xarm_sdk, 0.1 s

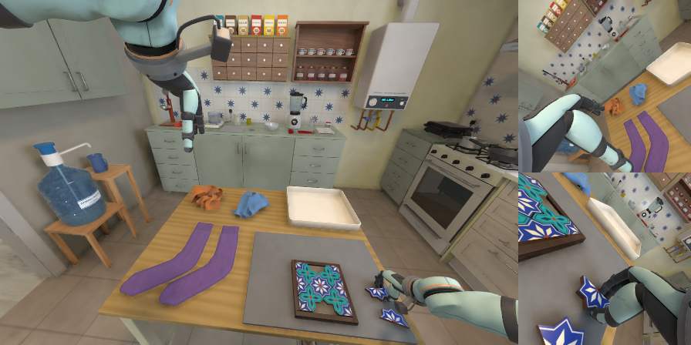R 390 -452 24, 0 0 -100, 99 -15 0, 22, tips 13 23 104, 18 57 105, 3 58 105. L 463 68 527, 0 0 -100, -100 0 0, 81, tips 13 10 103, 18 -89 104, 3 -90 105. Base. Camera 148 -5 622, 87 -13 -48, -13 -99 2
right.set_servo_cartesian([389.7, -451.7, 24.2, 179.9, -0.1, 81.5])
right.set_gripper_position(228)
right.move_thumb(12.7, 23.3, 103.9)
right.move_index(17.9, 57.0, 105.1)
right.move_middle(3.4, 57.9, 104.8)
left.set_servo_cartesian([463.2, 68.0, 526.6, 179.9, 0.1, -90.0])
left.set_gripper_position(850)
left.move_thumb(12.7, 10.3, 103.3)
left.move_index(17.8, -89.0, 104.3)
left.move_middle(3.4, -89.5, 105.2)
base.move(0.0, 0.0, 0.0)

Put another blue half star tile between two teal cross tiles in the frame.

right.set_servo_cartesian([390.3, -452.3, 27.0, 179.8, -0.1, 81.5])
right.set_gripper_position(66)
right.move_thumb(13.7, 33.7, 100.9)
right.move_index(17.8, 49.2, 103.0)
right.move_middle(3.4, 54.7, 104.0)
left.set_servo_cartesian([463.0, 67.9, 526.6, 179.9, 0.0, -90.0])
base.move(-0.1, -0.2, 0.0)
